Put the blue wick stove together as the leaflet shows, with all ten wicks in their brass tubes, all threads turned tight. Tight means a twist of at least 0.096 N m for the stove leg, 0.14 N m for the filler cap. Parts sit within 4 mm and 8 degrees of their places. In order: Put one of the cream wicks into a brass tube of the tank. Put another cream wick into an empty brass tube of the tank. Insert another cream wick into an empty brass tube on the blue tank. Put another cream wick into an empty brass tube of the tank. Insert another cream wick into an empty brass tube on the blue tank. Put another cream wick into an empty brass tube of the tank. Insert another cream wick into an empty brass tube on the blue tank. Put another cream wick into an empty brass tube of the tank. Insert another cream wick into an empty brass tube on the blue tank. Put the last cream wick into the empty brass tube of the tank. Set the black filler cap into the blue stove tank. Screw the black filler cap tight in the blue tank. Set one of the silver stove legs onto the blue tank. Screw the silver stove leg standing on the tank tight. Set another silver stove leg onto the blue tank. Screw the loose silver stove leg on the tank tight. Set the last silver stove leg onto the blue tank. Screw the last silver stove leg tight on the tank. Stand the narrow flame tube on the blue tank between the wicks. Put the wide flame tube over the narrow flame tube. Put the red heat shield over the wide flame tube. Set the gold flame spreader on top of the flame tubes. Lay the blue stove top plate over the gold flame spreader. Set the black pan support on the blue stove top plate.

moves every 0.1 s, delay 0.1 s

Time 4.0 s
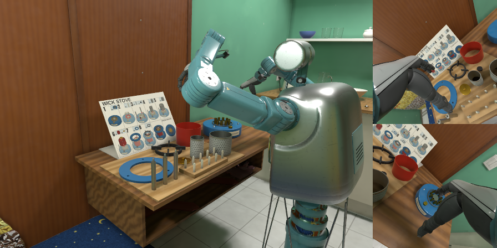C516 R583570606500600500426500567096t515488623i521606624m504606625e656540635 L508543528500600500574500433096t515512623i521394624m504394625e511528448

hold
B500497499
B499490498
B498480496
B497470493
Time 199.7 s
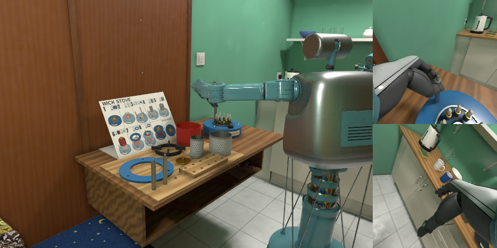C516 R780561680500600500529500596096t515488623i521606624m504606625e803539594 L550591677564577507511500401008t518469624i521447624m502445623e539554579

L497499498499508500500
hold
L496498497499501499500t499456475
hold
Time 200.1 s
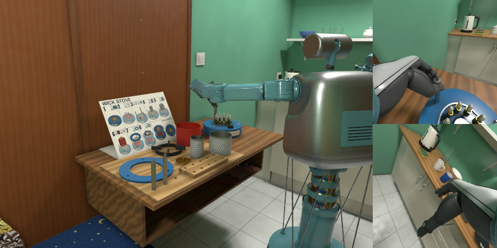C516 R780561680500600500529500596096t515488623i521606624m504606625e803539594 L550591677564577502502501400008t519468624i521446624m503445624e541555585

hold
L497499498t500463482i498521489m502512494
Lt499485495i499508497m501505498
Lt500501500i500499500m500499500
Lt500501500
Lt499501499i500499499m500498500
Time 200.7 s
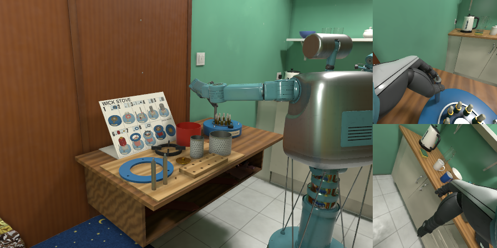C516 R780561680500600500529500596096t515488623i521606624m504606625e803539594 L549591677564577501502500400012t519470624i522443625m503443624e541555585

Lt499502499i500500499m500498500
Lt499504500i500496500m500495500
Lt498508501i499489500m500488501
Lt497507501i499486500m501489501
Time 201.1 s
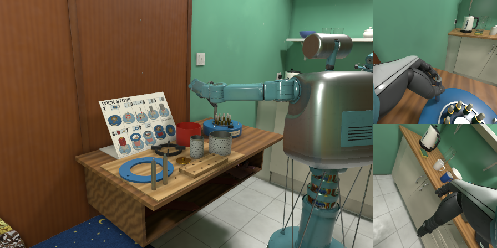C516 R780561680500600500529500596096t515488623i521606624m504606625e803539594 L549591676565576501501500400019t518473624i522439625m503439624e542555585

Lt497504500i499491500
Lt498501500i500497500
Li500501500
Lt500499500
Lt500499500
hold
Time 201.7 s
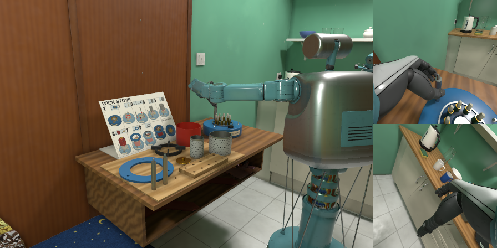C516 R780561680500600500529500596096t515488623i521606624m504606625e803539594 L549591676565576501501500400033t516477624i521429625m504430625e542555585

hold
L499492500
L499484500
L500474500
L500468500
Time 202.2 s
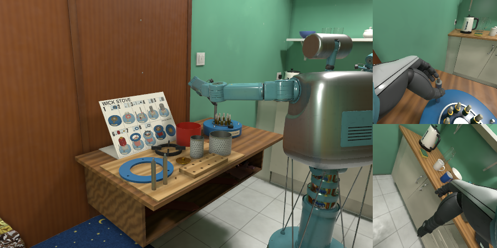C516 R780561680500600500529500596096t515488623i521606624m504606625e803539594 L549587676565576501501500400033t516477624i521429625m504430625e541554585

L500468500e499484502
L500472500
L500479500
L500486500
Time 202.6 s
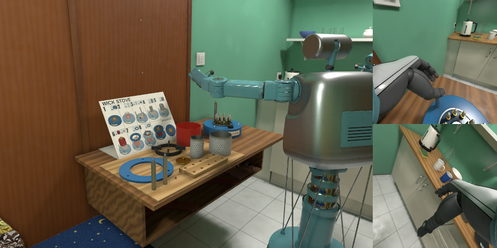C516 R780561680500600500529500596096t515488623i521606624m504606625e803539594 L549574676565576501501500400033t516477624i521429625m504430625e541548586

L500494500
hold
hold
L500500500 B500499504
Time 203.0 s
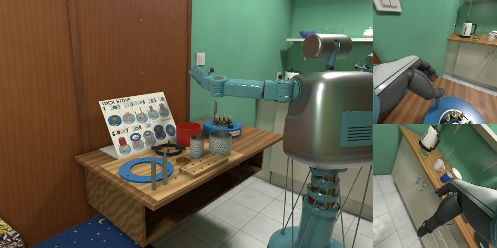C516 R780561680500600500529500596096t515488623i521606624m504606625e803539594 L549571676565576501501500400033t516477624i521429625m504430625e541547586

B501498516
B502497531
B503496546
B504495558
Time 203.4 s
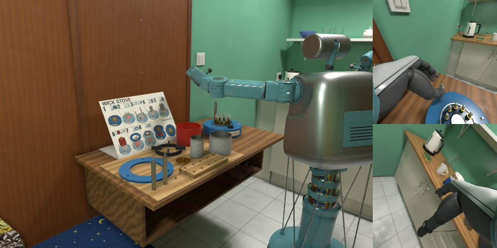C516 R772561687500600500522500597096t515488623i521606624m504606625e802539601 L542571669564576505508500400033t516477624i521429625m504430625e540547580

B504494565
B504494568
B504495566
B504495560
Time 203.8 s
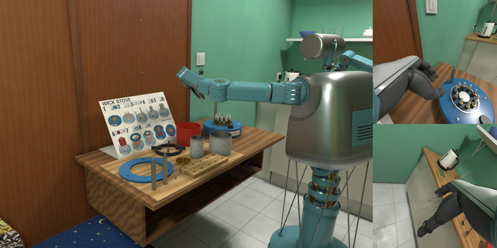C516 R745561706500600500502500600096t515488623i521606624m504606625e791539627 L522571642562576518528500404033t516477624i521429625m504430625e539547556

B503495550
B502496537
B501498522
hold
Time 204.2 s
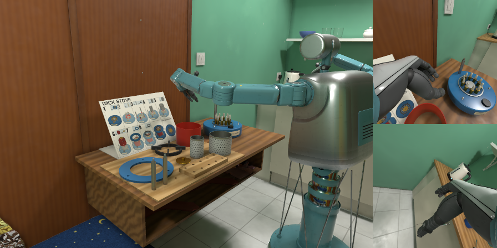C516 R724561716500600500488500599096t515488623i521606624m504606625e779539646 L512571621559576526541500409033t516477624i521429625m504430625e541547536

hold
hold
hold
hold
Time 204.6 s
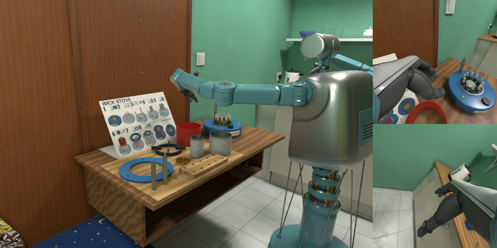C516 R723561716500600500488500599096t515488623i521606624m504606625e778539647 L512571621559576527541500409033t516477624i521429625m504430625e541547535

L500501498499497501500t500499500m500501500
L500502495498494503500t500497500i500501500
L498502486497490506500t500489498i500506499m501504499
L495502475496487507500t500498500i500501500m500501500
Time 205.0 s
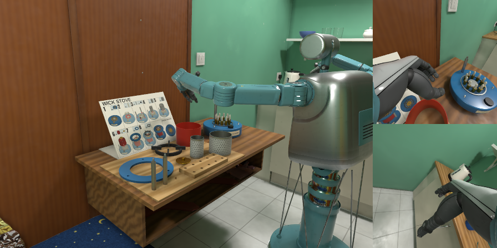C516 R723561716500600500488500599096t515488623i521606624m504606625e778539647 L512572619555579528547499412030t516475624i521430625m504430625e541547532

L493501461496486507500t500502500
L491500451496486507500i500498501
L489499446495487507500m500499500
L488498445495488506500
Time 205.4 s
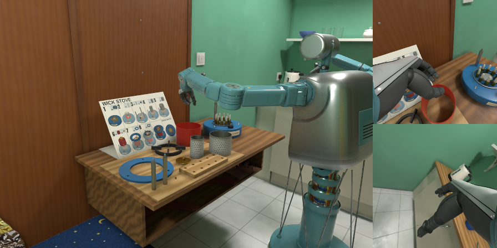C516 R723561716500600500488500599096t515488623i521606624m504606625e778539647 L508573602540586533564500423029t515475624i521430625m504431625e545546513

L488498445495489505500
L489498445495490504500
L489498446495491503500
L488498446495491503500
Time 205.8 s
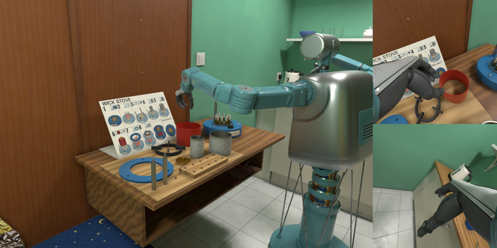C516 R723561716500600500488500599096t515488623i521606624m504606625e778539647 L502572578528590532576500435030t515475624i521431626m504431625e553546496

L488499446495491503500
L488500446495491503500e517503479
L488500446495491503500
L487501446495491503500
